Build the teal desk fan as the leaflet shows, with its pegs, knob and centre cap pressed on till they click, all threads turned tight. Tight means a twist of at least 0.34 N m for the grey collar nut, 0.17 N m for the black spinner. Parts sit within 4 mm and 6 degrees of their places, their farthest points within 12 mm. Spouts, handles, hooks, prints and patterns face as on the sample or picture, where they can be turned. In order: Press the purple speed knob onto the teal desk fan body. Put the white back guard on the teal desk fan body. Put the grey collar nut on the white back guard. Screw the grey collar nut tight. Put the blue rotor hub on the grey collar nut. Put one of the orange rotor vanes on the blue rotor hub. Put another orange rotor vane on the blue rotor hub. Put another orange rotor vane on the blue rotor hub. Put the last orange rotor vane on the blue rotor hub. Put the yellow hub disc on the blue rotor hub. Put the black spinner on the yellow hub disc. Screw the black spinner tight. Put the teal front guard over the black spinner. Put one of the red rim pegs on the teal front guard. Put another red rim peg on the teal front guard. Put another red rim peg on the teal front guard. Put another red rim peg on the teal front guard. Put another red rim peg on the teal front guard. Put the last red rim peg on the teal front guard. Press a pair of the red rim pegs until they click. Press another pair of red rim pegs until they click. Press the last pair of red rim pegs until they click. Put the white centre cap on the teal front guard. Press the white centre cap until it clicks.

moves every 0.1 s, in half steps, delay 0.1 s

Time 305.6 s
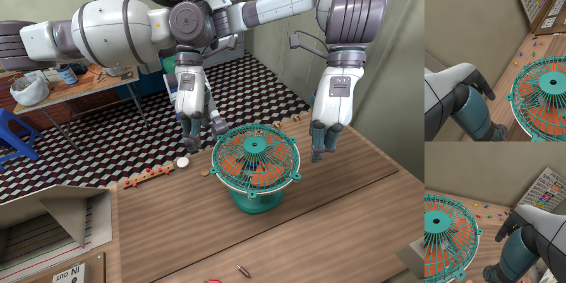C546 R477597352499600501479501402036t521519653i521596655m509554593e370542389 L548597334499600501526499597038t522482653i522402655m509446592e594555464

R442538514495440510500t500511500i501489500e399580507 L525500531496504500500
R436540519495434510500t500510500i501489500e387580520 L534498542496504502500
R433544521495434510500t500508500i501495500e386570534 L541500551496506502500
R436542519495434510500t500503500i501496500 L544500553496506504500
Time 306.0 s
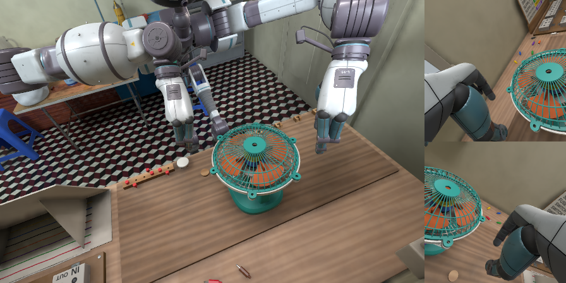C546 R467604354493600497514498401018t521530653i523585655m509554593e352556390 L553597339499600499528502596038t522482653i522402655m509446592e599557471

R436542519493434509500t500499500i500499500 L544498553496506502500
R434544519493434507500t500505498i500492498m500500499 L545500551496506502500e533516562
R432544519493434505500t500501500i500499500m499500500 L545498551494506501500e531516562
R432544519493434505500t500503499i500497499 L544500553496504504500e531520564
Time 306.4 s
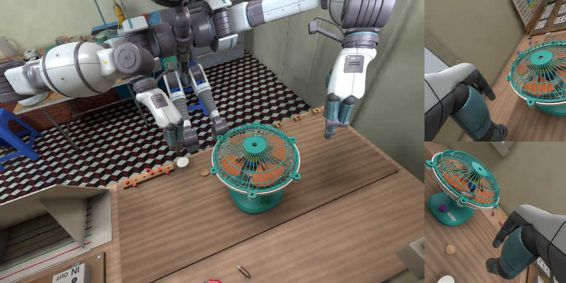C546 R452614358490599486561495421010t522535653i523578654m509554593e330568400 L563597351498600494532506594038t522482653i522402655m509446592e607560483

R434542519491434505500t500509498i501492498m500500497 L542500553496504504500e528520559
R434544517492434503500t500499501i500502501m501500500 L544500553496506502500
R432544517492434501500t500501500i500500501 L544502553496506502500
R430544516490436499500t500495502i499507502m500500502 L545500551496506502500
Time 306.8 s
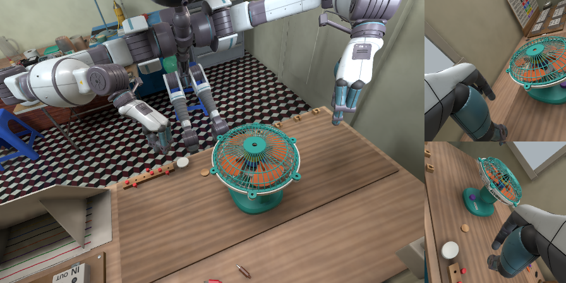C546 R439622362495597476590493457005t522539652i524576654m509554592e311579415 L571597362496599490536511593038t522482653i522402655m509446592e613564496

R432542517490438499500 L543500549496506502500
R434540517490438499500 L541500549496506502500
R436540515492438499500 L539500549496506504500e514518558
R438544513492442499500 L537500544e511514549
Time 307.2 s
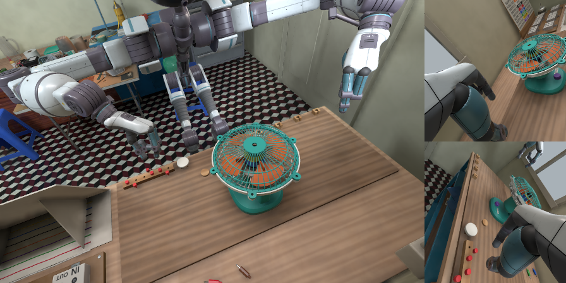C546 R426630365508594468600491499011t521535654i523580655m509554593e299588431 L579597371495599487539514591038t522482653i522402655m509446592e617570508

R440550512492444501500 L534500538498504502500e508510541
R457552507494460501500 L525500529498504502500
R479550504500480500500 L518502520
R496536502502494500500 L509500511
